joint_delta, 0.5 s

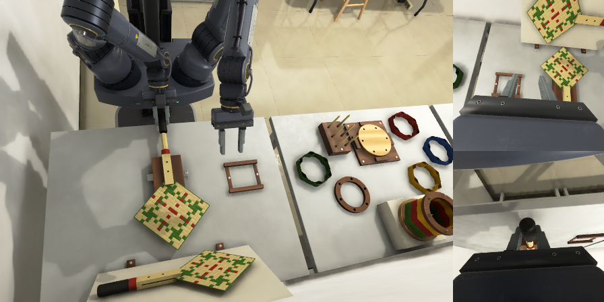R joints -37 46 30 141 -97 63 148, 290 0 44, 61 1 -79, -1 100 0, 27. L joints -57 12 -47 112 -36 27 35, 511 180 226, 64 0 -76, 0 -100 0, 44. Torso joints 435. Base. Camera 835 -40 942, -39 25 -88, 20 96 19

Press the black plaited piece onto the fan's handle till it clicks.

R528494483484481484469474 L501500500500501500499500 B500500500
